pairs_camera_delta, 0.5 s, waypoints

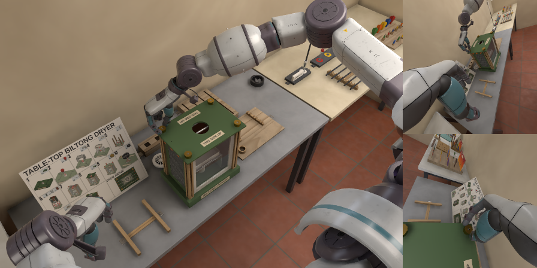R -147 -27 1277, 1 66 75, -98 15 -11, 0, tips 5 44 152, 40 69 154, 9 56 87. L -251 249 849, 0 66 75, -8 75 -66, 77, tips 21 -9 154, 30 -106 155, 6 -107 154. Base. Camera 1241, 0 -66 -75

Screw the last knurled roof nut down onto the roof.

R: position x=+0 y=+0 z=+0 thumb thumb_x=+12 thumb_y=+3 thumb_z=-1 index index_x=-8 index_y=-5 index_z=-2 middle middle_x=+0 middle_y=+0 middle_z=+0 | L: position x=+0 y=+0 z=+0 thumb thumb_x=+0 thumb_y=+0 thumb_z=+0 index index_x=+0 index_y=+0 index_z=+0 middle middle_x=+0 middle_y=+0 middle_z=+0 | base forward=+0 left=+0 turn_left=+0.0
